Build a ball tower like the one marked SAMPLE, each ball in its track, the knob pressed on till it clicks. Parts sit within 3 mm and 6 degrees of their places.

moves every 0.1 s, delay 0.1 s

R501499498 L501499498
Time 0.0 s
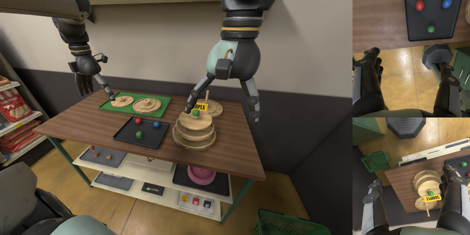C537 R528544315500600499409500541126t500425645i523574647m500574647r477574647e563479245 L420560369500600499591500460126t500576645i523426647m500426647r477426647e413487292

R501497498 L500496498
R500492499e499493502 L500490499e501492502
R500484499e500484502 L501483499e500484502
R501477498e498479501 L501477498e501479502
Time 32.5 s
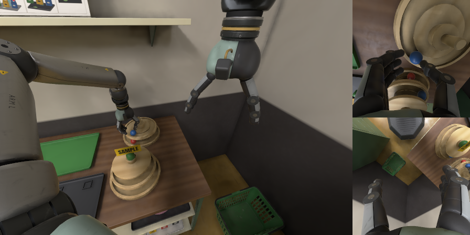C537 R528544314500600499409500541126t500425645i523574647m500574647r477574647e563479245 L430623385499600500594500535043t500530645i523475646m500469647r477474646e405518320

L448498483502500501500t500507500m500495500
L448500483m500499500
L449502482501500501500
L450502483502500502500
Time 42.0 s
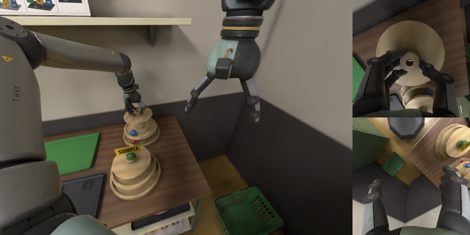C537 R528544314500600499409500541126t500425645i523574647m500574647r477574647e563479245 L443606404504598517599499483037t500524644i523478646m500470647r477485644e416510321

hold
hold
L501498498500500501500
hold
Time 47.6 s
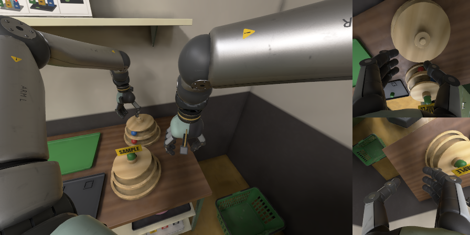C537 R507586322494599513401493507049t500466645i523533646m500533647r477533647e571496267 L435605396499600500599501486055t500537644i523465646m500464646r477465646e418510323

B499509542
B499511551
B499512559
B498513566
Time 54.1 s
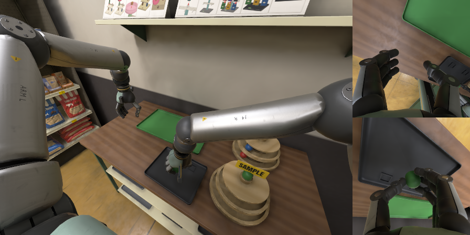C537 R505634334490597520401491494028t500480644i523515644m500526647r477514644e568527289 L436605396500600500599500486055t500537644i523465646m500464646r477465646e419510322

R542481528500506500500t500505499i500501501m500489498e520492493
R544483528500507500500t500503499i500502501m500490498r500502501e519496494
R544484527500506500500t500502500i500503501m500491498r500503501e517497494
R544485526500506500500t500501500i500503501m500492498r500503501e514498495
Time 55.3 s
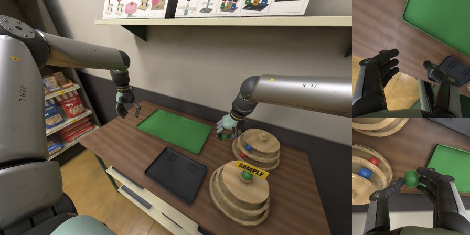C537 R565614365496597522403491521030t500476645i523521646m500524647r477520646e590521279 L435605395500600500599500486055t500537644i523465646m500464646r477465646e419510322

R552485504500506500500t500509497i500497499m500492498r500496499e511501495
R552485502500506500500t500510497i500496499e513506496
R553488501500506500500t500508498e513510498
R552489501501506500500t500506499i500499500m500492498e510511500
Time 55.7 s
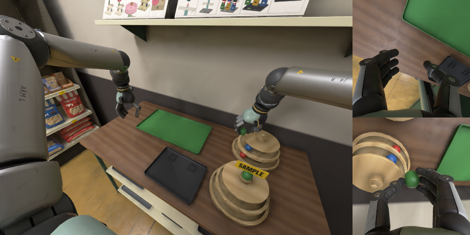C537 R588609367498597522405491530029t500478645i523518646m500524647r477517645e597521276 L435605396500600500599500486055t500537644i523465646m500464646r477465646e418510322

R551491501501506500500t500504499i500501500m500492498r500501500e506511502
R550495501500506499500t500503499m500493498e502515506
R536502500500505499500t500502500i500502501r500502501e500516508
R521508499m500494499
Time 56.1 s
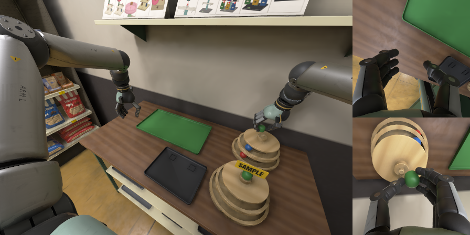C537 R610606368500597523408491539029t500478645i523518646m500524647r477518645e601525275 L435605396499600500599500486055t500537644i523465646m500464646r477465646e418510322

R510506499
R503501499500501500500t500503499i500501500
R500499498t500502499m500495499r500501500
Ri500501500m500496499
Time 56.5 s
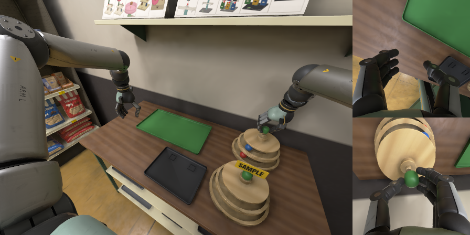C537 R614608368500597522409491541030t500477645i523519646m500524647r477519646e602528276 L435605395500600500599500486055t500537644i523465646m500464646r477465646e418510322

hold
hold
R500503496t500504499m500494498
R500506494500500499500i500499500r500499500
R501507494t500505499
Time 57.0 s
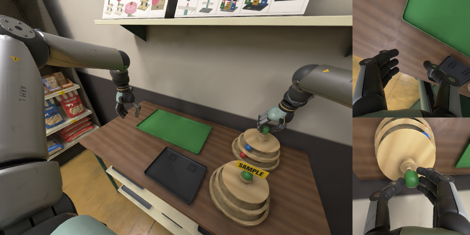C537 R614609368501597522409491541030t500476645i523520646m500524647r477520646e602528276 L435605395500600500599500486055t500537644i523465646m500464646r477465646e418510322

R501506495
R501506496
R500507498t500504499m500495499
R500508498t500503499
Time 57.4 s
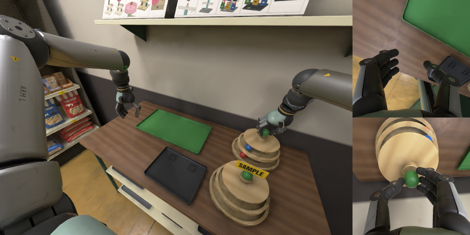C537 R614612366501597522409492541029t500477645i523519646m500524647r477519646e604529275 L435605396500600500599500486055t500537644i523465646m500464646r477465646e418510322

R500508498i500501500r500501500
Rt500502499m500495499
R501501498
Rt500503499m500494499
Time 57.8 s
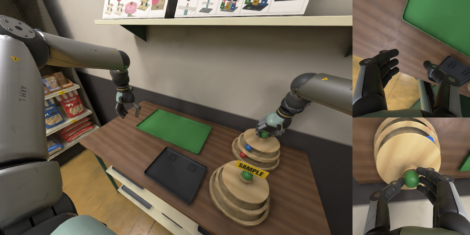C537 R614615366501597522409492541030t500477645i523520646m500524647r477519646e605531275 L435605396500600500599500486055t500537644i523465646m500464646r477465646e418510322

Rt500505499i500499500r500499500
Rt500504499
Rt500501500m500498500
R500499498t500499500i500501500m500501500r500501500
Ri500502500r500502500
R500497499t500498500m500501500
R500490499t500498500i500502500r500502500
R499482499t500496500i500504500m500503500r500504500
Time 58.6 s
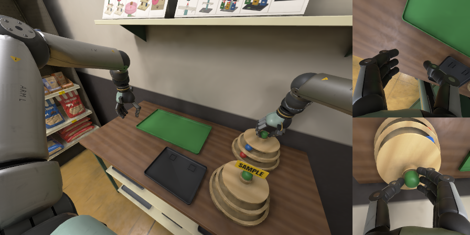C537 R614615366501598522409492541032t500476645i523520646m500526647r477520646e605531275 L435605396499600500599500486055t500537644i523465646m500464646r477465646e418510322

R492481501t500494500i500508500m500506499r500508500
R485484504t500494500i500508500m500505499r500508500
R484493506m500502499
R489503504499500500500
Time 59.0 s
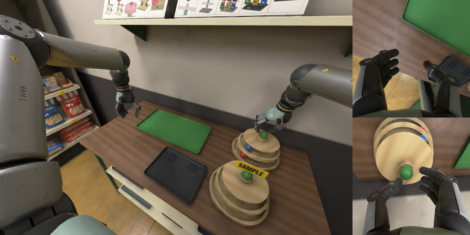C537 R611607368501597522409492541042t500471645i523527646m500530647r477527646e601527276 L435605396499600500599500486055t500537644i523465646m500464646r477465646e418510322

R494507501
R499507499
R500509498
R500511499
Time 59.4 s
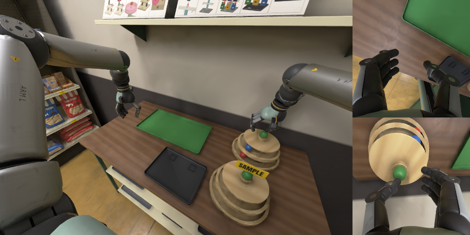C537 R608608370502598522409493541044t500468645i523530646m500530646r477529646e599529279 L435605396500600500599500486055t500537644i523465646m500464646r477465646e419510322

hold
R499510499
hold
R500508499
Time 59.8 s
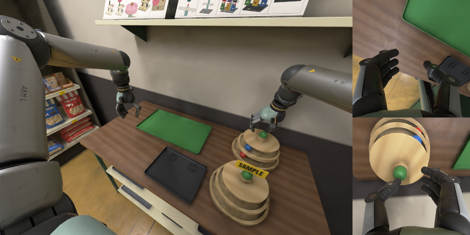C537 R608609370503598521409494541044t500468644i523530646m500530646r477530646e598529280 L435605396500600500599500486055t500537644i523465646m500464646r477465646e419510323

R500502499
R502495498
R511494493
R520496488
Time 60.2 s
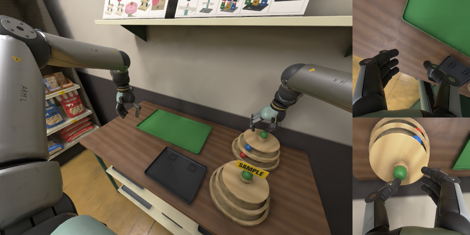C537 R608608370502598521409494541044t500468645i523530646m500530646r477530646e598529279 L435605396499600500599500486055t500537644i523465646m500464646r477465646e419510322

R518505489
R509514494
R502518497
R501517499
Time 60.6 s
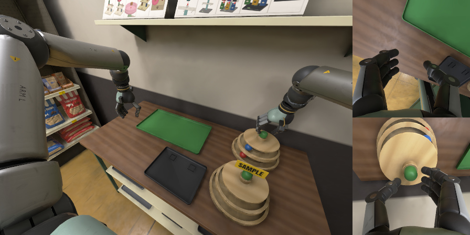C537 R614611367501598521409492540044t500468645i523530646m500530646r477530646e603530276 L435604396499600500599501486055t500537644i523465646m500464646r477465646e418510322

R500510499
hold
hold
hold
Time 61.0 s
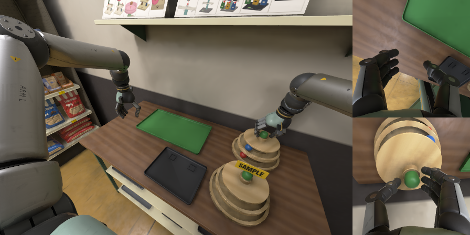C537 R614615366501598521409492541044t500468645i523530646m500530646r477530646e604532276 L435605395500600500599500486055t500537644i523465646m500464646r477465646e418510322

hold
hold
R500500498
R500500497
hold
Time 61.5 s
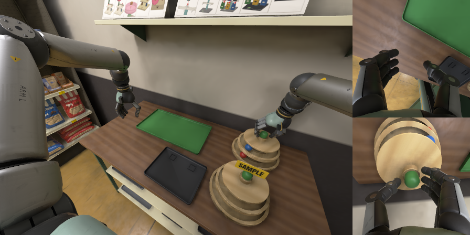C537 R614615366501598521409492541044t500468645i523530646m500530646r477530646e604532276 L435605395500600500599500486055t500537644i523465646m500464646r477465646e418510322

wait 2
Rt500504500i500497500m500497500r500497500
Rt500505500i500495500m500495500r500495500
Rt500505500
Rt500505500i500495500m500496500r500496500
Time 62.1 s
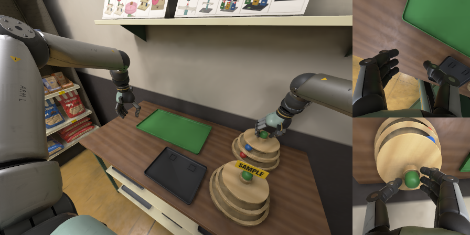C537 R614615366501598521409492541038t500471645i523527646m500527646r477526646e604532276 L435605396500600500599500486055t500537644i523465646m500464646r477465646e418510322

Rt500505500i500496500m500496500r500496500
Rt500502499i500499500m500499500r500500501
Rt500504499i500500499m500498500r500499500
Rt500506498i500498499m500497499r500498499
hold
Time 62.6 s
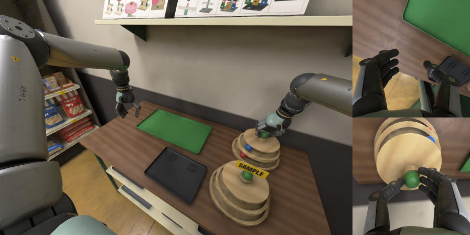C537 R614615366501598521409492541031t500476644i523523646m500525647r477523647e604532276 L435605396500600500599500486055t500537644i523465646m500464646r477465646e418510322

R500498498t500507498i500496500m500494499r500496499
R500496498e496497502
R500495498m500493499
Ri500498500r500498500
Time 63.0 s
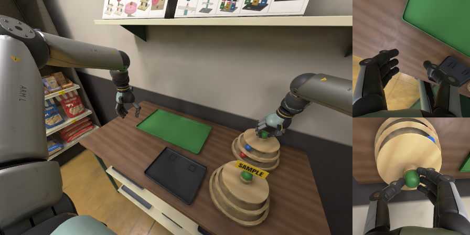C537 R614615366501598521409492541029t500478644i523519646m500525647r477520645e604531276 L435605395499600500599501486055t500537644i523465646m500464646r477465646e418510322

Rm500492498
Rt500505499
Rt500504499m500494498
Rt500503500i500501501r500501501
R500497498t500502499i500501500m500497499r500501500
Rt500501500i500500499m500500501r500500499
R500497498t500500499i500500499m500501500r500500499
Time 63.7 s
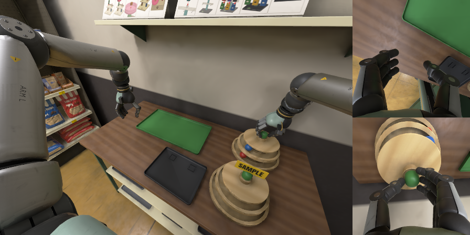C537 R614615366501598521409492541030t500478645i523519646m500525647r477519646e604531276 L435605395500600500599500486055t500537644i523465646m500464646r477465646e418510322

Ri500501500m500501500r500501500
R500494498t500499499m500501499
R500487498t500499500i500502501m500502500r500502501
R505480491t500495500i500506500m500505500r500506500
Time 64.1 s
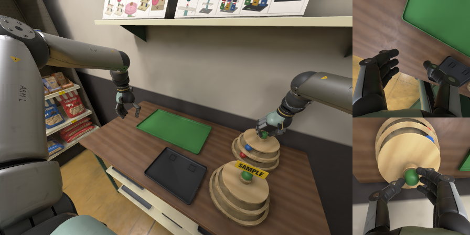C537 R614613366501598522409492541032t500477644i523519645m500526647r477519645e604530276 L435605395500600500599500486055t500537644i523465646m500464646r477465646e418510322

R513476478t500491501i500511501m500507500r500511501
R520477467t500488501i500514501m500509500r500513501
R524482460t500487501i500514501m500510500r500514501
R526487457t500486500i500513500m500511499r500513500
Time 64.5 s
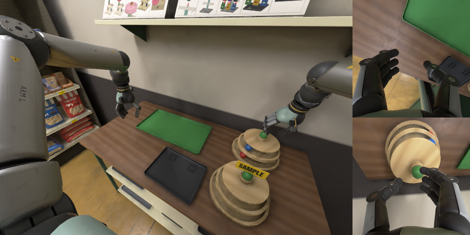C537 R619604359502598522409492541046t500470645i523529646m500533647r477529646e610524267 L435605395500600500599500486055t500537644i523465646m500464646r477465646e418510322

R525489457i500510500r500510500
R524491459t500493500m500504500e521492464
R524492460m500501500e518495466
R521493464e515498470
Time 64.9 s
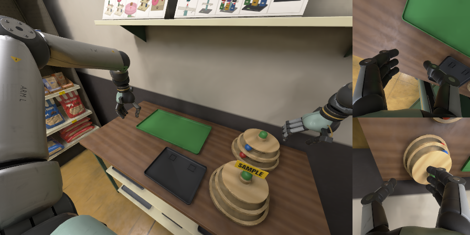C537 R630599341501598522409492540068t500457645i523542647m500543646r477542647e622519250 L435605396500600500599500486055t500537644i523465646m500464646r477465646e418510322

R516495473e509499480
R509497485
R503499494
hold
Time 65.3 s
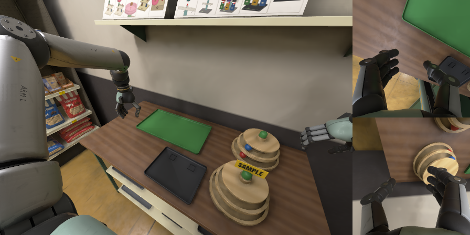C537 R637597330501598522409492540070t500456645i523543647m500543647r477542647e627518240 L435605396499600500599501486055t500537644i523465646m500464646r477465646e418510323

hold
R500499498
hold
hold
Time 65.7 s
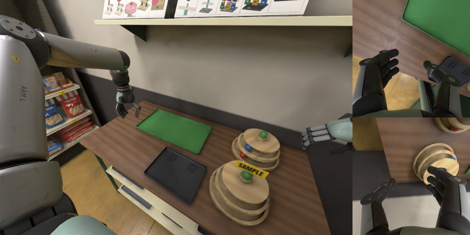C537 R637597329501598521409492540070t500456645i523543647m500543647r477542647e628518239 L435605396499600500599500486055t500537644i523465646m500464646r477465646e418510322

R500499498
hold
hold
R500499499
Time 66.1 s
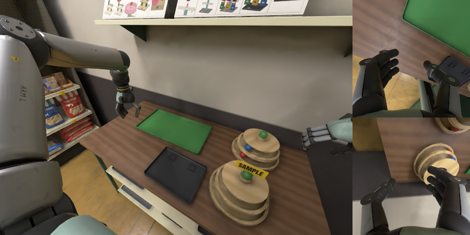C537 R637597329501598521409492541070t500456645i523543647m500543647r477542647e628518239 L435605396499600500599500486055t500537644i523465646m500464646r477465646e418510322

hold
hold
hold
hold
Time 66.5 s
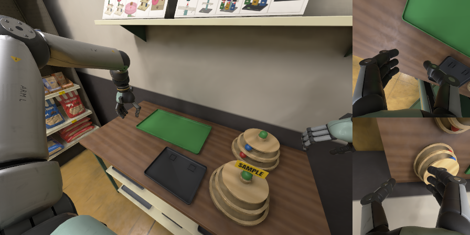C537 R637597329501598521409492541070t500456645i523543647m500543647r477542647e628518239 L435605396499600500599501486055t500537644i523465646m500464646r477465646e418510322

done
